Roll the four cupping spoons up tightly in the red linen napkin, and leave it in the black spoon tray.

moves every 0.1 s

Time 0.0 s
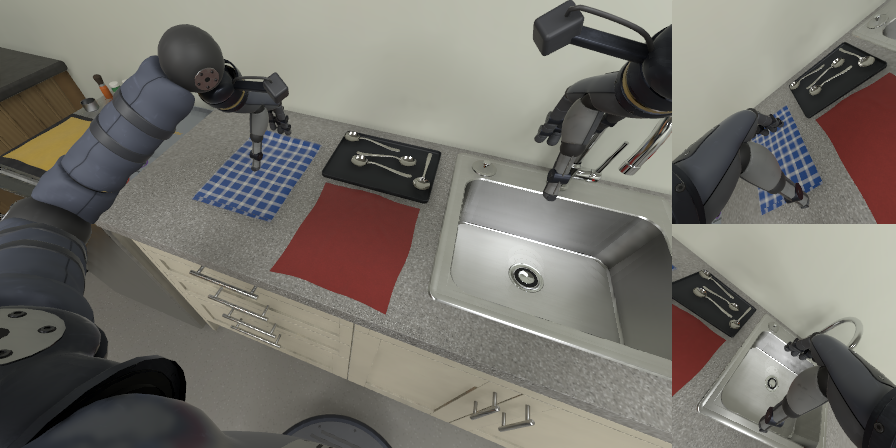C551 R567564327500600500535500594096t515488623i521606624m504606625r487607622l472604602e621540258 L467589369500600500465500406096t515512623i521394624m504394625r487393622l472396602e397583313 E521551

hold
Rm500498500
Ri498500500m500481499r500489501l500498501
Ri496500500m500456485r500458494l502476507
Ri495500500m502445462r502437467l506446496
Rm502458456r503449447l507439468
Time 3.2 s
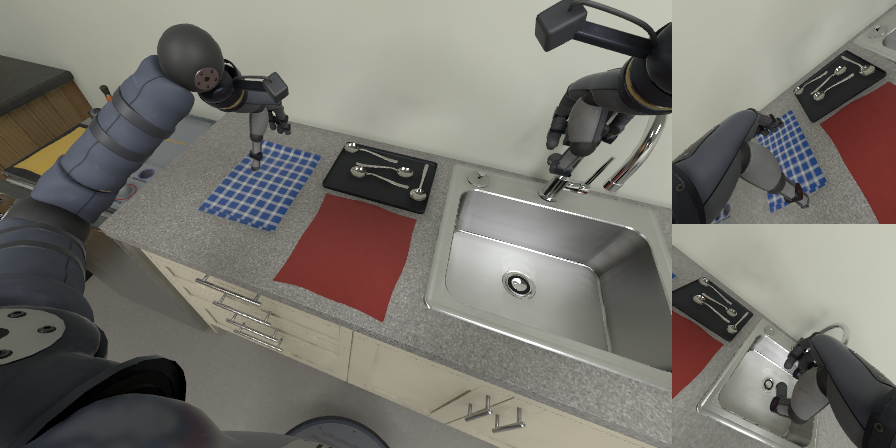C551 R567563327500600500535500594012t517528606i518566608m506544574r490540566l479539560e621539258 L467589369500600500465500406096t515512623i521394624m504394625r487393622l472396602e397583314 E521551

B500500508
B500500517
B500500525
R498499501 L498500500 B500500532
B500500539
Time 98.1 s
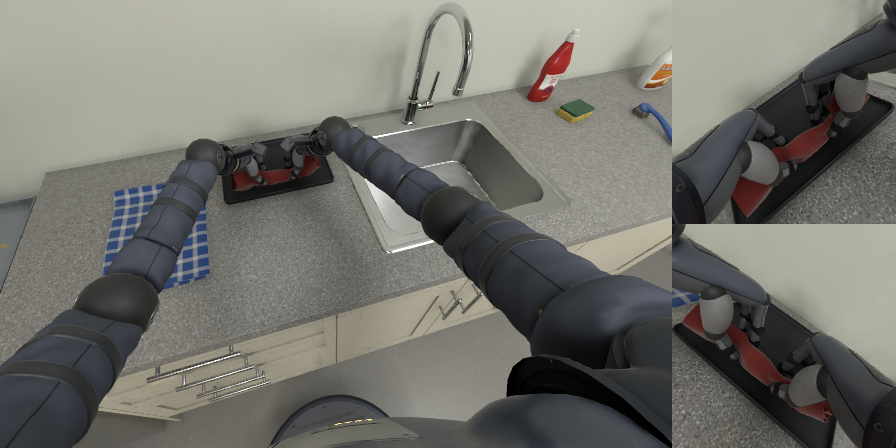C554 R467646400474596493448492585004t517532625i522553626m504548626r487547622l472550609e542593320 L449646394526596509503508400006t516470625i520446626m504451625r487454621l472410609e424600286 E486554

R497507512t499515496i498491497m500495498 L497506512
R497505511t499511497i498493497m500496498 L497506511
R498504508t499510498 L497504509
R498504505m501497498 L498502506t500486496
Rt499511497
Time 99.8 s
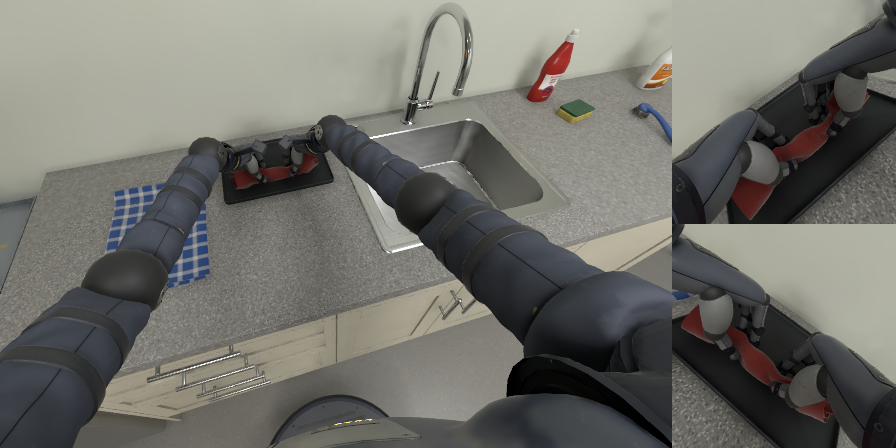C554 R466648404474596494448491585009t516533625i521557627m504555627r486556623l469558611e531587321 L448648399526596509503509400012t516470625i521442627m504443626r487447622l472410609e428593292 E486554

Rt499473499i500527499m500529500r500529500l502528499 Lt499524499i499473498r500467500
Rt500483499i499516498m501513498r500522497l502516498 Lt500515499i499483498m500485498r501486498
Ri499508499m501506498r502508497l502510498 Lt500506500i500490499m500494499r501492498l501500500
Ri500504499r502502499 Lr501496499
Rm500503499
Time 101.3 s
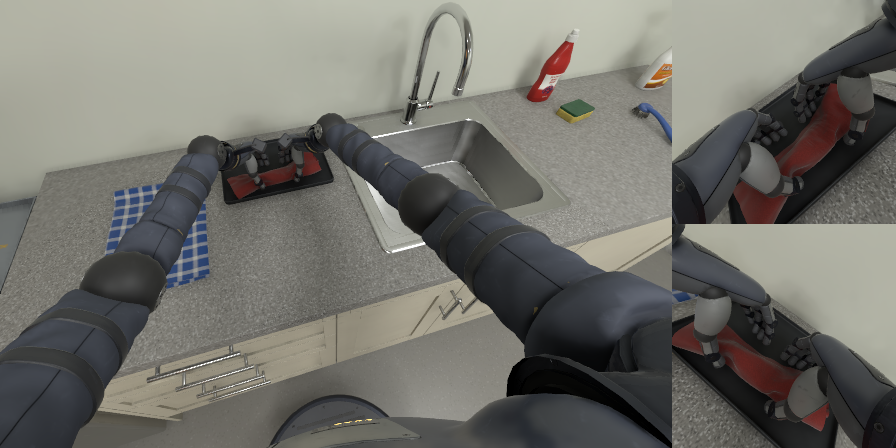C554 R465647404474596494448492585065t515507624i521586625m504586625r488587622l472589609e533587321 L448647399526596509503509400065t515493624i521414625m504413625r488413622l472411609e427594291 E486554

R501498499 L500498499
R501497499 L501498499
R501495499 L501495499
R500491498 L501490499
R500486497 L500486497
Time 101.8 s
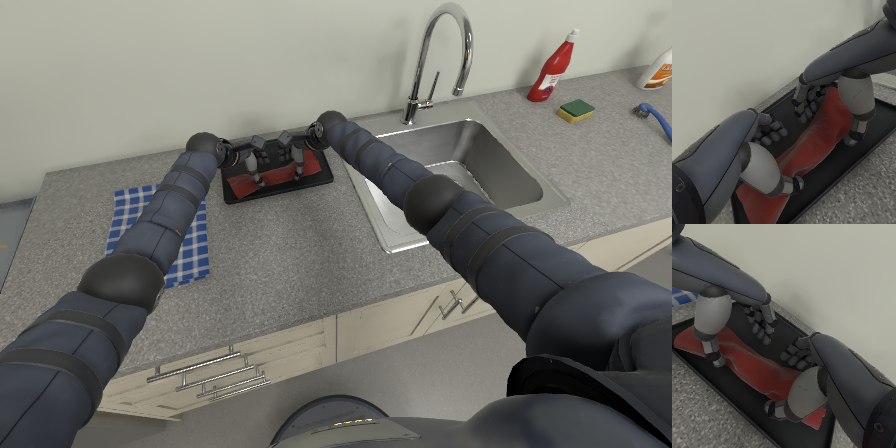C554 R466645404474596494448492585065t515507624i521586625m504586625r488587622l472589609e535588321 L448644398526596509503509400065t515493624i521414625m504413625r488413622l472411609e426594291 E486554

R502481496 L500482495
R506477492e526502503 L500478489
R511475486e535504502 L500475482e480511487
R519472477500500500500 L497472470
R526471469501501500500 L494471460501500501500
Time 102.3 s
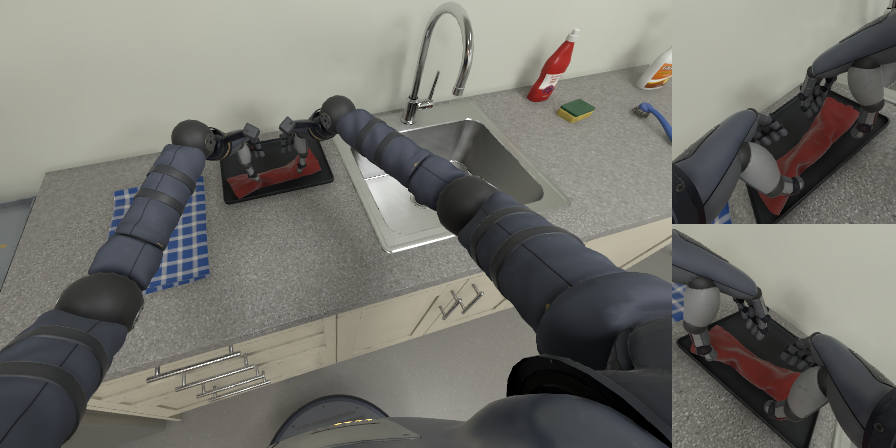C554 R469634399474596494448491585065t515507624i521586625m504586625r488587622l472589609e551590322 L448634393526596510503509400065t515493624i521414625m504413625r488413622l472411609e417600284 E486554

R533475465504502500500 L490476452503499502500
R538482463506504500500 L487482449504498503500
R541486463506505500500 L486486448505498504500
R541488464507505499500 L485488448506498505500
R541489465507505499500 L485489447506497505500
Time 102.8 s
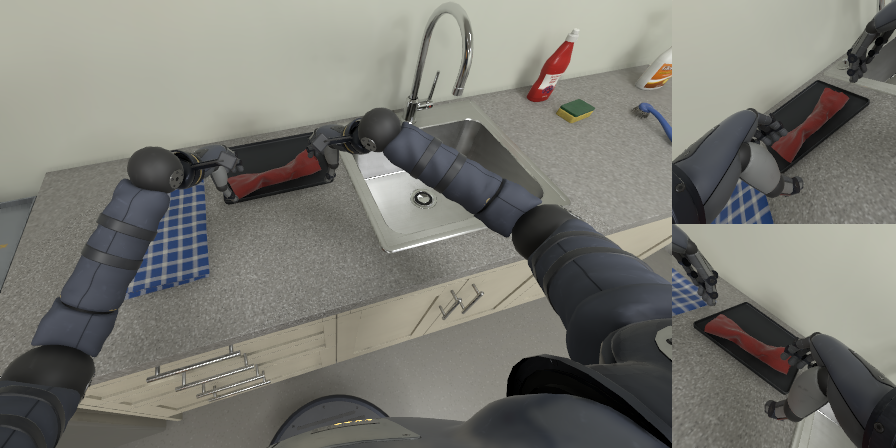C554 R490622379475597507455482587065t515507624i521586625m504586625r488587622l472589609e581596312 L440622364518596519505518402065t515493624i521414625m504413625r488413622l472411609e402611263 E486554

R539489465507505499500 L485489449505497504500
R532490471506504499500 L488491458504498504500
R523493480504502499500e527493484 L491494471503499503500
R512497491502501499500 L495498486
R504500499
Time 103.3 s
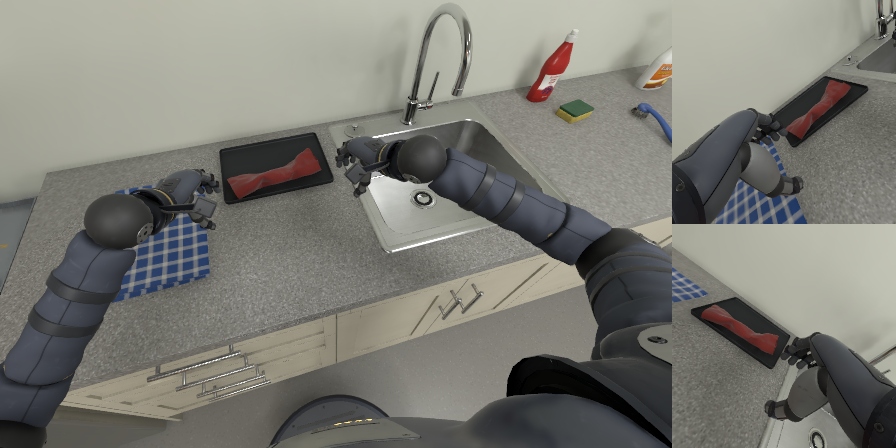C554 R505618367477596518460474588065t515507624i521586625m504586625r488587622l472589609e597595302 L435618346512596527508526404065t515493624i521414625m504413625r488413622l472411609e394614247 E486554

L499501501
L499500501500500500500
hold
hold
hold
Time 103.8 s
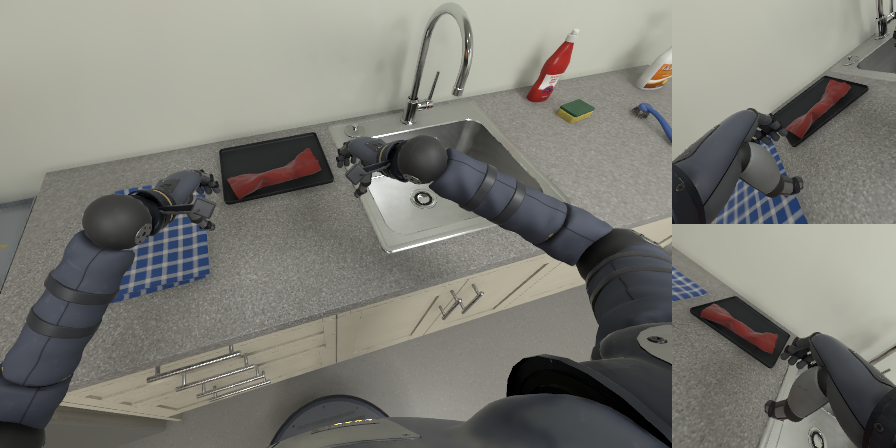C554 R505618367477596518460474588065t515507624i521586625m504586625r488587622l472589609e598595301 L435618346512596527507526404065t515493624i521414625m504413625r488413622l472411609e394614246 E486554

R500500500
hold
hold
hold
hold
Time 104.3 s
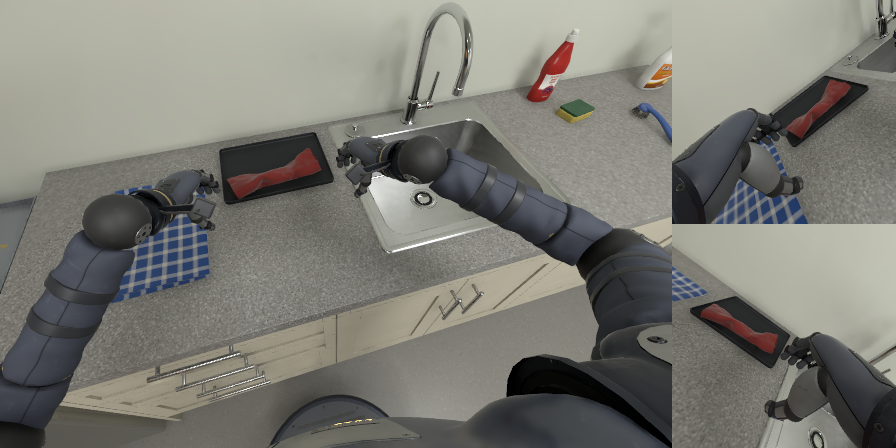C554 R505618366477596518460474588065t515507624i521586625m504586625r488587622l472589609e598595301 L435618346512596527507526404065t515493624i521414625m504413625r488413622l472411609e394614246 E486554

hold
hold
hold
hold
hold
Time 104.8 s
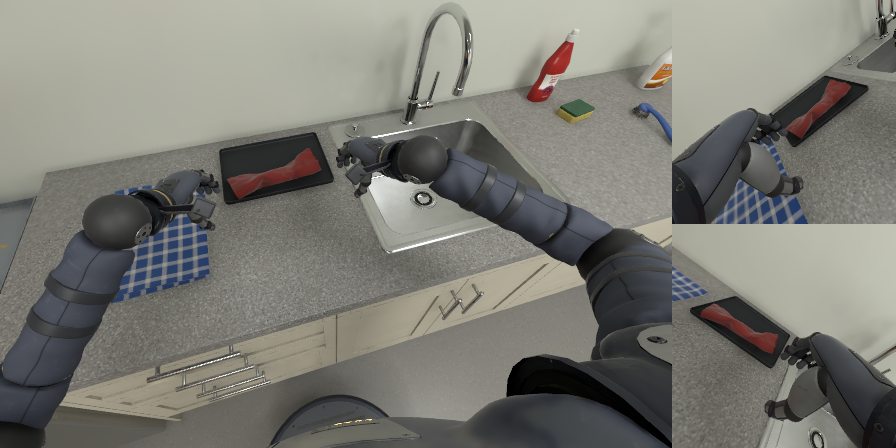C554 R505618366477596517460474588065t515507624i521586625m504586625r488587622l472589609e598595301 L435618346512596527507526404065t515493624i521414625m504413625r488413622l472411609e394614246 E486554

done
